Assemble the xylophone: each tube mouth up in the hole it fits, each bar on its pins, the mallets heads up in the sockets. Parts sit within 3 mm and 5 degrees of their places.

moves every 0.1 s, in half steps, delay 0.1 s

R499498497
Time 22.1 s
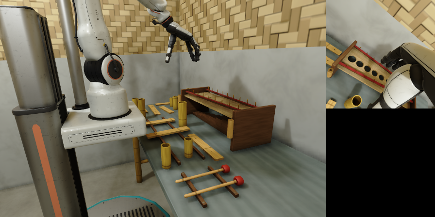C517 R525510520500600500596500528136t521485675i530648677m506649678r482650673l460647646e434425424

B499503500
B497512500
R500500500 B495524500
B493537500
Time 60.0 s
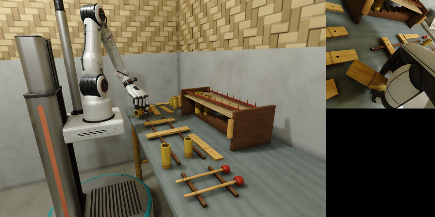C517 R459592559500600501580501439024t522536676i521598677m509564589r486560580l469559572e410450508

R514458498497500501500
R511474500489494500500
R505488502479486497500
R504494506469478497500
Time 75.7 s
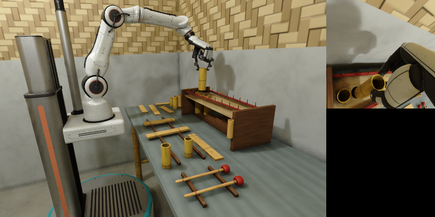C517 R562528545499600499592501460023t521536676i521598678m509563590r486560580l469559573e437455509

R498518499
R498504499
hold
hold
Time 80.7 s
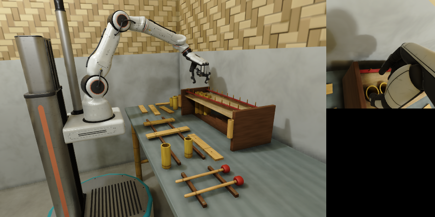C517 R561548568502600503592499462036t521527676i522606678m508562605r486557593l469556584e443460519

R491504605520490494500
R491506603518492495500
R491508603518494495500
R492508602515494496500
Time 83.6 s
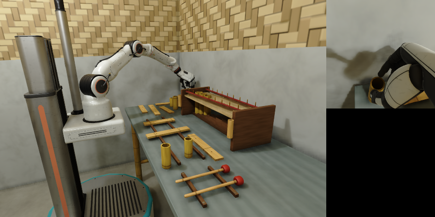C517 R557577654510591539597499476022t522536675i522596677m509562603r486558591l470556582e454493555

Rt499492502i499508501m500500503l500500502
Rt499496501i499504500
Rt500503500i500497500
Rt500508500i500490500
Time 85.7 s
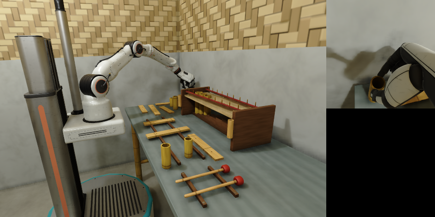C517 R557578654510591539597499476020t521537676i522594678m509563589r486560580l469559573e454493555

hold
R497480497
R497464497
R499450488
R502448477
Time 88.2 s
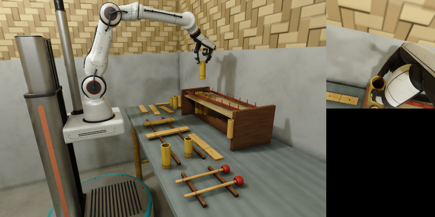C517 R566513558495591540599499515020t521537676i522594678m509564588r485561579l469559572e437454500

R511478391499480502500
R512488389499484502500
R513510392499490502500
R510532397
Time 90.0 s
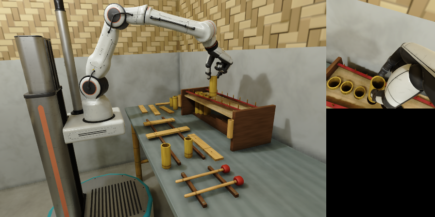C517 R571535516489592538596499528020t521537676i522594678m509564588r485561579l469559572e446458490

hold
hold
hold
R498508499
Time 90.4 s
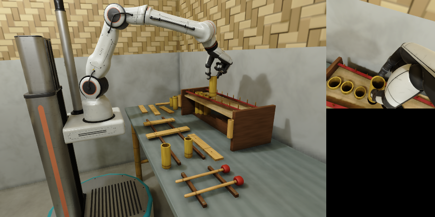C517 R571535517490592538596499528020t521537676i522594678m509564588r485561579l469559572e446458490

R499520497t504526493i503476493
R498526499
R498522499
R498518499
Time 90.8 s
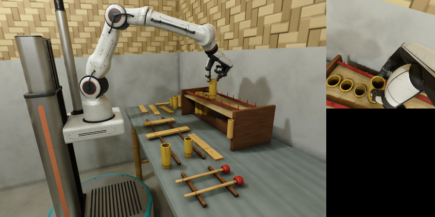C517 R571540517489592538596499528020t522537676i521594678m509564588r485561579l469559572e447459490

R498518499
R498528499
R498542499
R498558499
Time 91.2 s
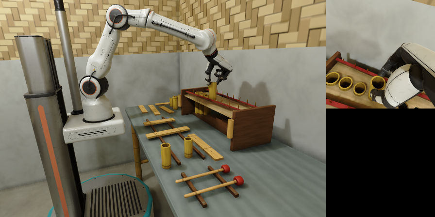C517 R571547517489592538596499528020t522537676i521594678m509564588r485561579l469559572e449460490

R497566501
R497566501
R496562498
R498548499
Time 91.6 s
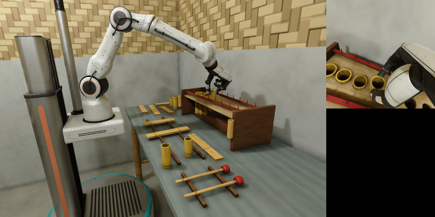C517 R571562517489592539596500528020t522537676i521594678m509564588r485561579l469559572e454462489

R498530499
R498514499
hold
Rt501525493
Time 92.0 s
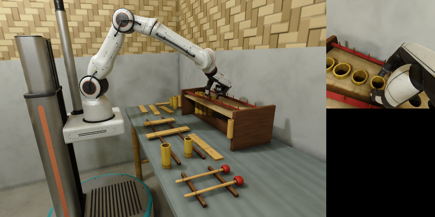C517 R571566517489592539596500528020t523537676i521594678m509564588r485561579l469559572e455463489

hold
R497500501500500500500t500519495i503481495
Rt500507499i501494499
Rt500499500i500501500
Rt500499500i500501500
Rt500498500i500501500
Rt500498500i500502500
Rt500494500i500506500m500499503r500499502l500499502
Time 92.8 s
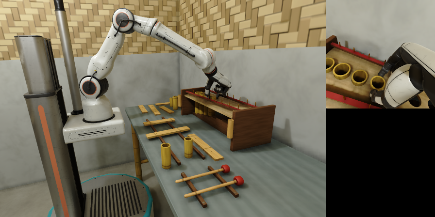C517 R571566517489592539596500528024t523535676i521597678m509564588r485561579l469559572e455463489

Rt499494500i500507500m500499508r501496504l500500504
Rt498494500i500506500m500499508r500498508l500498504
R498498499t498495500i500504500m500500509r500499506l501497508
Rm499500508r500500504
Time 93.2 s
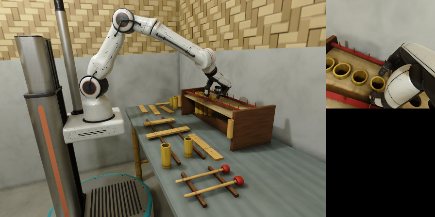C517 R571566517489592539596500528032t522530676i521603678m509562598r486558587l469557578e455463489

Rt498497500m499499507r500500503l500501504
Rt499503500i500497500r500500506l501500503
Rt500513498i501487498m500500499r500500502l501500500
Rt501522496i502479496m501500495r500501497l501500497
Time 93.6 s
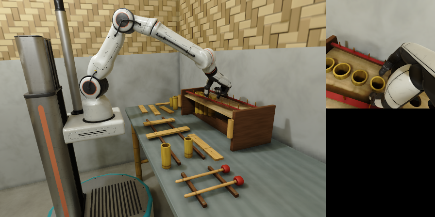C517 R571566517489592538596500528027t522533676i522600678m509561604r486557592l470556583e455463489

R498496499t501522495i502479495r500500496l501501496
R498482499t499493501i499506501m500500503r500500503l500500502
R498466499t499491502i499508502m499500503r500500503l500498504
R497450501t500490502i499509502m499500503r500500503
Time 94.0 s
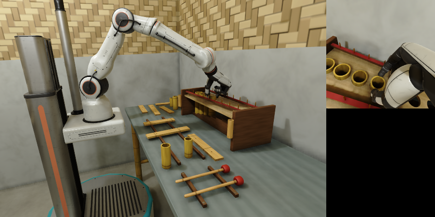C517 R571562517489592539596499528026t521533676i521601678m509561603r486557592l469556583e454462489

R497446501t501496501i500503500m500501502r500500502
R497454503t500501500i500499499l501500501
R495466507498498499500t500501499i500499499
R489472519498494499500t500498500i500502500m500500501
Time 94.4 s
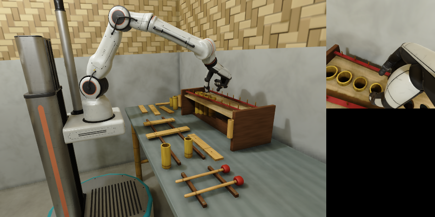C517 R570553517490592538596499528031t521530677i521603678m509562605r486557594l470555585e450460490

R479470537496488498500i500502500
R464472561493480497500
R454480578491474496500
R447488590489470495500
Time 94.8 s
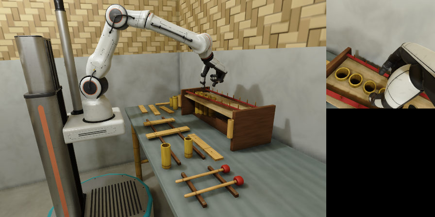C517 R564548529487594532591499541035t521528677i521605678m509562605r486557594l470555585e446458494

R441494599489468495500
R440498600490466493500
R440500600491464491500
R442502597491464491500
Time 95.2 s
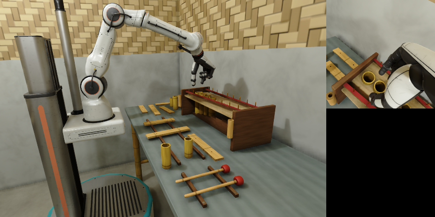C517 R552548550486597519578499562035t521528677i521605678m509562605r486557594l470555585e440456499

R440504600492464492500
R440504600493464490500
R438506600494464489500
R440506596494464489500
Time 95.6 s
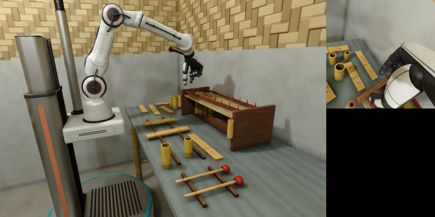C517 R539549571490599509558499581035t521528677i521605678m509562605r486557594l470555585e437455505

R440508596494464489500
R443512595496464489500
R446520588498466490500
R456544570499472493500
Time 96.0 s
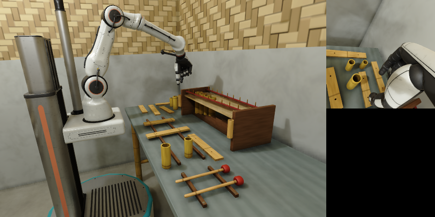C517 R528553591497600502535500594035t521528677i521605678m509562605r486557594l470555585e437456511

R465566554501478494500
R477578532502486496500
R490572513501494498500
R496556505
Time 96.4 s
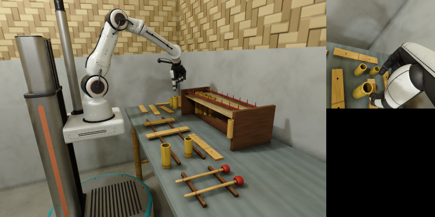C517 R523568600500600500523500597035t521528677i521605678m509562605r486557594l470555585e441459517

R497538501
R499516497
R500504496501500498500
hold
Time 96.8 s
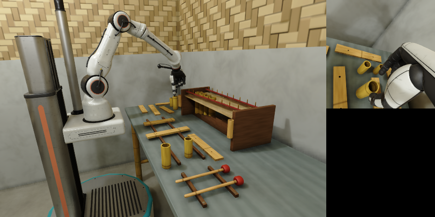C517 R523573600500600500523500597035t521528677i521605678m509562605r486557594l470555585e443460518

hold
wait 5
R498508495t500503499
R498518495t500509498i500494499m500500499r500500499l500501499
R500524496t500503500i500498500m499500500r500499500l500501500
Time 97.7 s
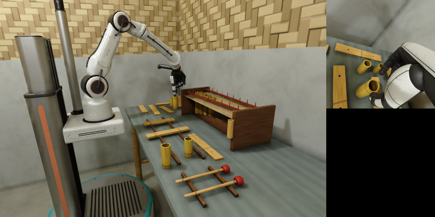C517 R523575600500600500523500597030t521531676i521604678m509562605r486557593l470555585e443460518

R499522497t500504500i500496500m500500499
R498520499503502499500t501512498i501488498m500500496r500500497l500500497
R498516499t500502500i500498500m500500501r500501500l500499500
R499510497500500500500t500494501i500503501r500500501
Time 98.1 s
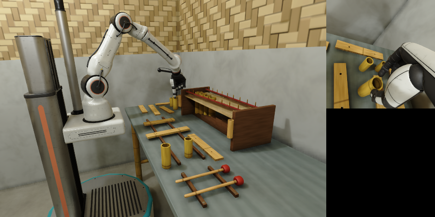C517 R523580600501600501524499597019t522539675i522597677m509562603r486557592l470556583e445461519

Rt499491501i499506501
Rt500495500i499502500
Rt500504500i499497500
Rt500511500i500491500
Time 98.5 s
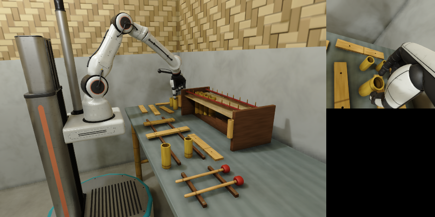C517 R523581600500600500524500597029t521532676i521601678m509562606r486557594l469555585e446462519

Rt500503500i500495500
Rt501506499i501493499m500500499r500501499l501501499
Rt502514496i502485496m500500496r500500496l501501497
Rt502524494i503477494m500499495l501501496
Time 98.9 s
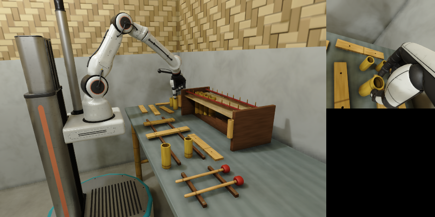C517 R523581600500600500524500597018t522539676i522595678m509562604r486557592l470556583e446462519

Rt502523494i503477493m500500495r500500496l501501496
Rt502523494m500500495r500500496l501501496
Rm500500496r499500496
Rm500500496r499501496l500501497
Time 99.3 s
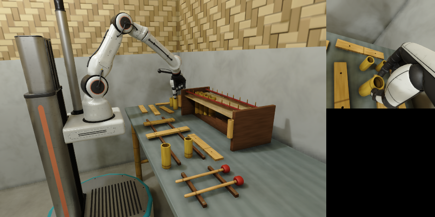C517 R523581600500600500524500597017t521539676i522594678m509561597r486557587l470557578e446462519

Rm500500496r500501496l500501497
R496494498m500500496r500501496l500501497
R496482498m500500496r500501496l500501497
R499466497
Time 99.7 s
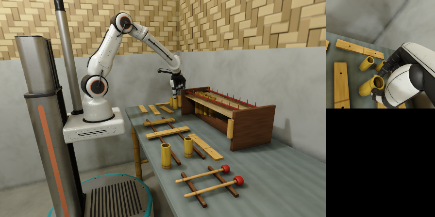C517 R522579600501600500524499597017t521539676i522594678m509561592r486558582l469558574e445461519

R502444496m500502498r499502498l500501498
R501428494
R502406490m500502498r499502499
R506398485
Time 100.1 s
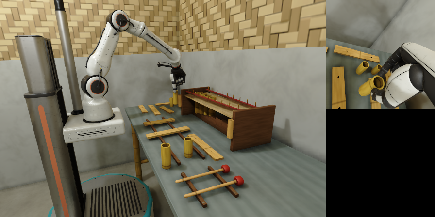C517 R523565599501600501524499597018t521539676i522594678m509564590r486560580l469559572e440458515

R512394477
R516396468
R522402455
R527408444
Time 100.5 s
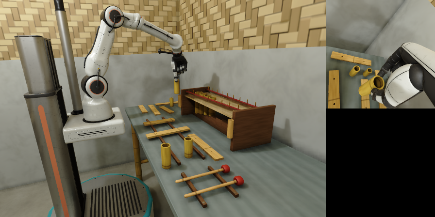C517 R526543592501600501524499597018t521539676i522594678m509564589r485560580l469560572e435455510

R534420432499504502500
R540432424499506502500
R546446415499510502500
R549458410499514502500
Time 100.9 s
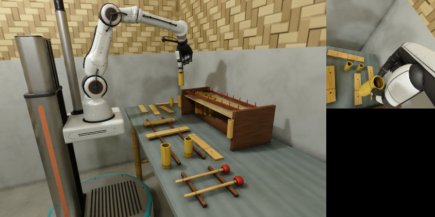C517 R535528577501600501528499596018t521539676i522594678m509564589r485560580l469560572e434454505

R548470405499516502500
R551480404498514499500
R552488403498512499500
R552494403498512499500
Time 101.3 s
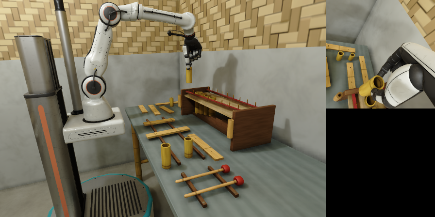C517 R546523557501600502538498592018t521539676i522594678m509564589r485560580l469560572e437454501

R553500401497512501500
R553502401498510499500
R552504403498512499500
R550506402498514499500
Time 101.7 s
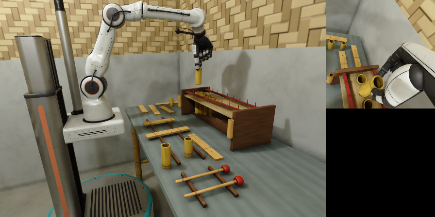C517 R557523536501600501546499589018t521539676i522594678m509564589r485560580l469560572e443456497

R549510404498516499500
R551516404498516499500
R549522408498512499500
R545532413
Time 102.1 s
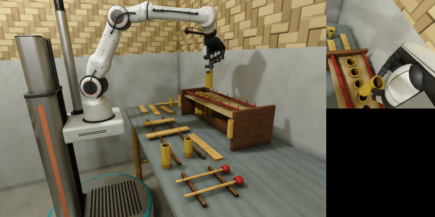C517 R568527515500600501555499583018t521539676i522594678m509564589r485560580l469560572e451461492

R535540430
R525544448
R514538473
R505530489
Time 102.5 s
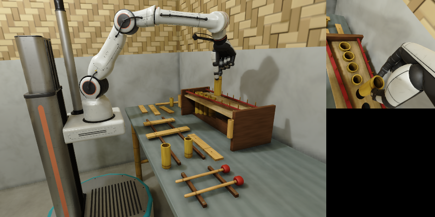C517 R574536503500600501556499583018t521539676i522594678m509564589r485560580l469560572e458465487

R499514497
hold
R497498501
hold
